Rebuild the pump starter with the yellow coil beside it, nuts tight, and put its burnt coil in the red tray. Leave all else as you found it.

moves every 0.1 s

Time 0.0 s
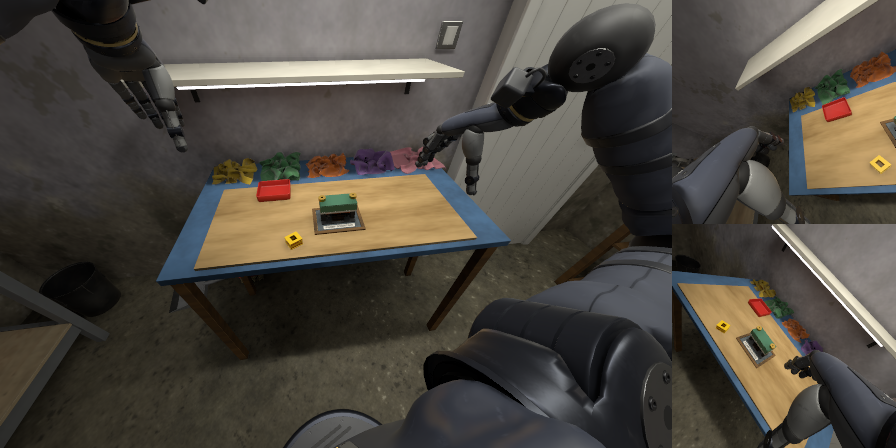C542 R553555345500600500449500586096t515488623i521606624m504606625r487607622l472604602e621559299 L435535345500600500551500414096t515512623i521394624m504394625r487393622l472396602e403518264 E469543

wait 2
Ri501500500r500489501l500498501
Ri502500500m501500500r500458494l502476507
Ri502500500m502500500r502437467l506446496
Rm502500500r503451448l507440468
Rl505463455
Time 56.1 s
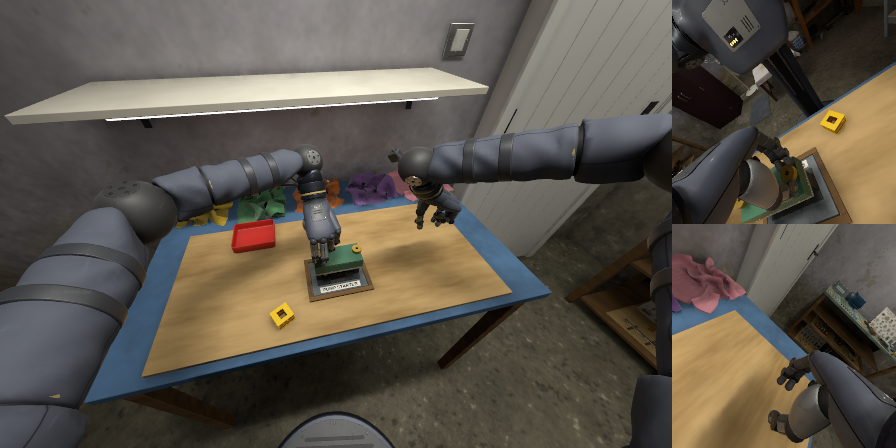C542 R563601360500600500593500536036t515522624i524572625m506572625r490540566l479539560e596524303 L489608340500600500463500593018t515469625i524436626m506437625r490459564l479460558e426553313 E498543

Re499500500 L499500499500447500500r500500497l501500498e452498485
L499499499500445500500r500500497l501499498
L500500499500444500500l501499498e454488478
L500500500500445499500t504478492m499510496r500500497l500500498
L500499500500453499500l500500498e474473482
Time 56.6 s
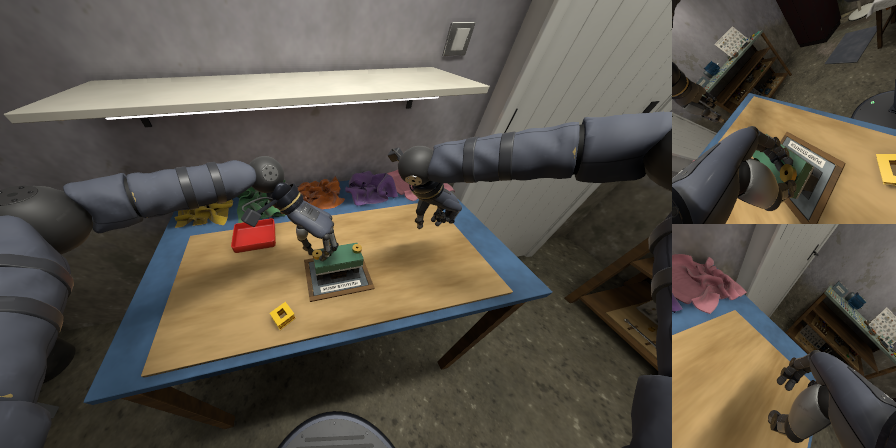C542 R563601361500600500593500536036t515522624i524572625m506572625r490540566l479539560e597523303 L489607340499600500402499518017t514469624i524437625m506437625r490460560l479460554e402548304 E498543

L501499500500460500500t504480494i499510497m499509497r500499497l500500498
L501500500500463500500t504481494l500499498e497463491
L501499500500467499500t504484496i499508498m500507498r500499498
L501499500500470500500t504484495r500499498l500499499
L501500500500472500500l500499499e508478498
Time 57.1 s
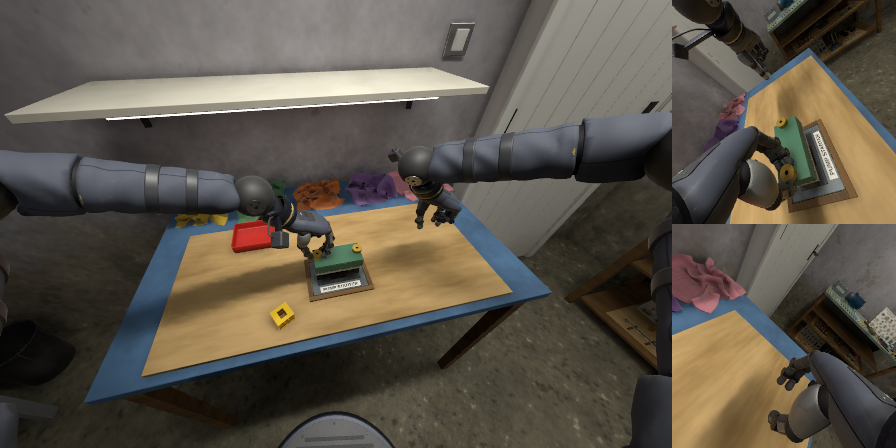C542 R563601361500600500593500536036t515522624i524572625m506572625r490540566l479539560e597523303 L489607340500600500411499454017t514469625i524437625m506437625r490458557l478459552e401529299 E498543

L501500499500472500500t504482494i498509497m500507497r499499499e501500501
Re502503500 L501500499500467500500t504479493i498510497m500508496e497521505
L501500500500461500500t505478492i498511496m500510496r500499500e501525509
L501500501500456500500
L501500501500450500500
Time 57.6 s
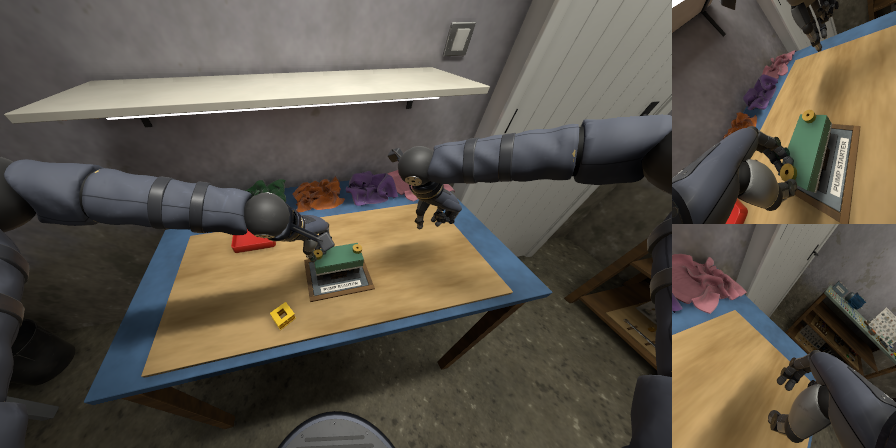C542 R563601360500600500593500536036t515522624i524572625m506572625r490540566l479539560e597524303 L490607340500600500457500410016t515469624i525437625m506438625r490457556l478458551e403535302 E498543

L501500501500445500500m500509496e540499521
L501500501500443501500
L501500501500443501500e550501519
L500500501500443501500
L500499501499443501500
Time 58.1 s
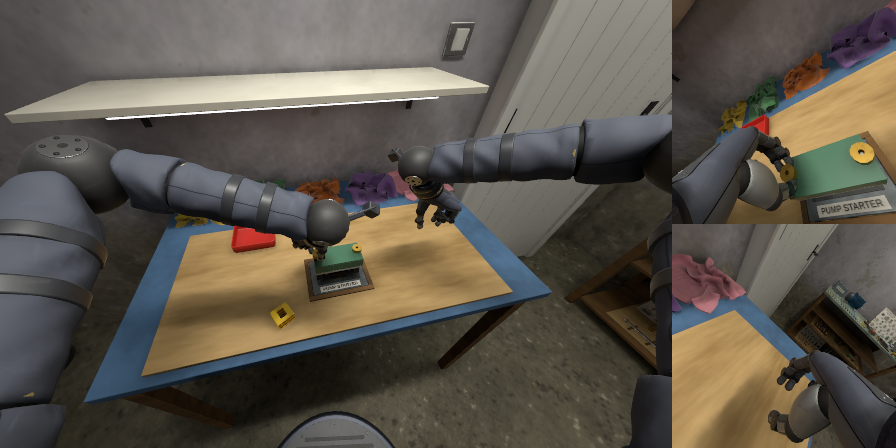C542 R563601361500600500593500536036t515522624i524572625m506572625r490540566l479539560e597524303 L489607340501600501555500416017t515469624i524437625m506438625r490457556l478458551e426536312 E498543

L500500501499443501500e542504508
L500499501499451501500e537491503
L500497500499471501500e523488500
L500496500
L499496500
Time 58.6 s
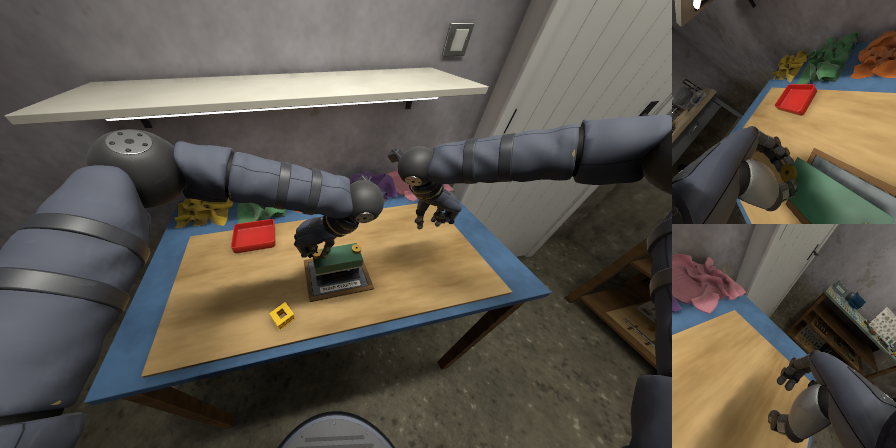C542 R563601361500600500593500536036t515522624i524572625m506572625r490540566l479539560e597524303 L489607340500600500595500468016t516469624i525437625m506438625r490457556l478458551e440535314 E498543

L499496500t503482494i497510497m500506497
Lt502484495i498509497m500505498
hold
hold
hold
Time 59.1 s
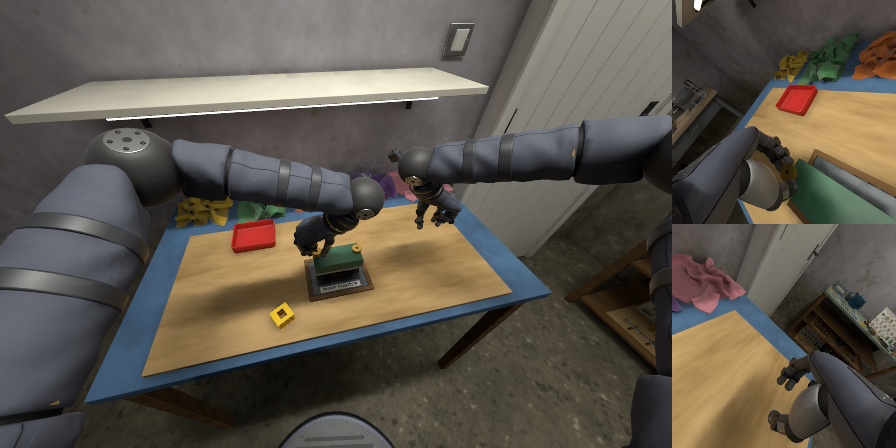C542 R563601360500600500593500536036t515522624i524572625m506572625r490540566l479539560e597524303 L489606340500600500595500468017t516469624i525436625m506437625r490457556l478458551e440534313 E498543

hold
hold
hold
L500500499
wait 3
R500498500
R502493500501500499500
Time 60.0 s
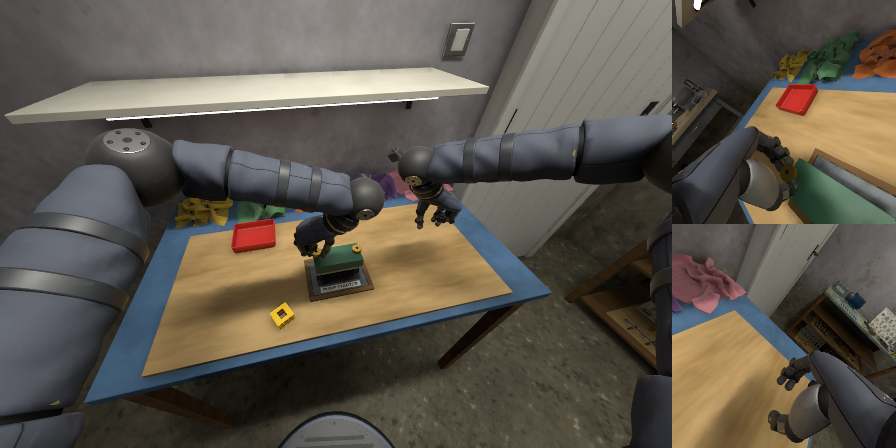C542 R563600361500600500593500536036t515522624i524572625m506572625r490540566l479539560e597524303 L489606340500600500595500468017t516469624i525436625m506437625r490457556l478458551e440534313 E498543

R505485500503500497500
R508476500505500494500e504491493
R511466500507500492500e505488491
R513456498509500490500e506483487
R515446496512500488500e507479483
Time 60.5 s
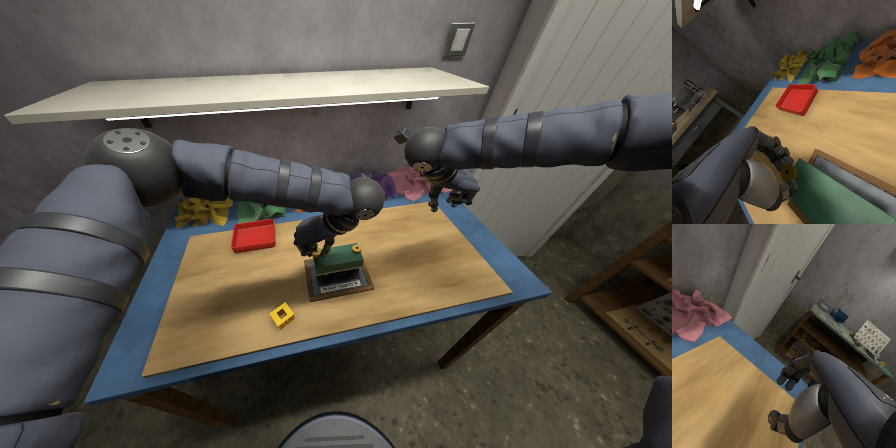C542 R570583361514598513592482535036t515522624i524572625m506572625r490540566l479539560e599518298 L489606340500600499595500469017t516469624i525436625m506437625r490457556l478458551e440534313 E498543

R517438493514501487500e508478480
R522433489515502486500e511477475
R540446484510504489500e521482468
R560465480502506493500e532491460
R572480476496506497500e538499454
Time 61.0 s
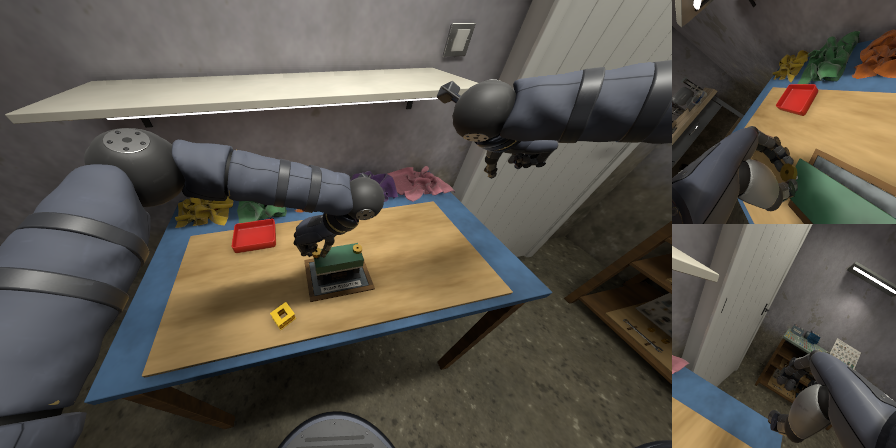C542 R592555353533591526588460525036t515522624i524572625m506572625r490540566l479539560e609508282 L490606340500600500595500469017t516469624i525436625m506437625r490457556l478458551e440534314 E498543

R572488471494505499500e538506452 L501499500
R565495467493504501500e538514451
R557504464492502502500e535522453
R549513465491500504500e532529456
R539522468490497506500e528535460
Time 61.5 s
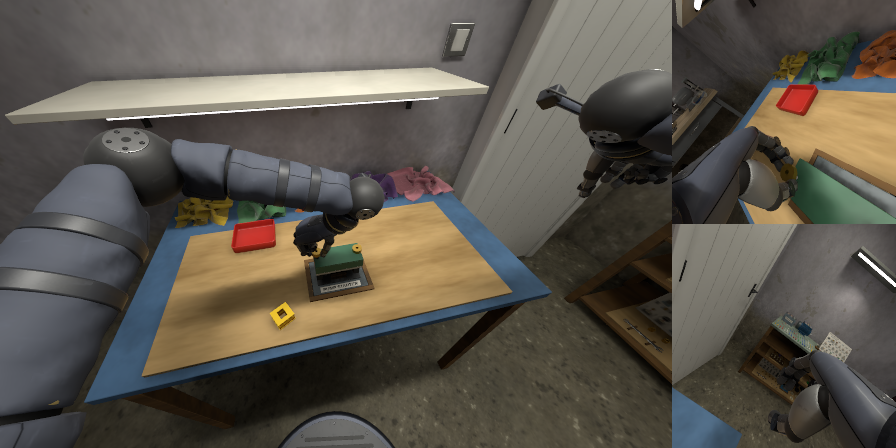C542 R624557335529595512591469527036t515522624i524572625m506572625r490540566l479539560e629518256 L489606340500600500595500468017t516469624i525436625m506437625r490457556l478458551e440534314 E498543

R529531473490493508500e524543466
R518538480490490509500e521551473
R506542488490486510500e515553483
R494543495491483510500e510554490
R483541502493480509500e505553499
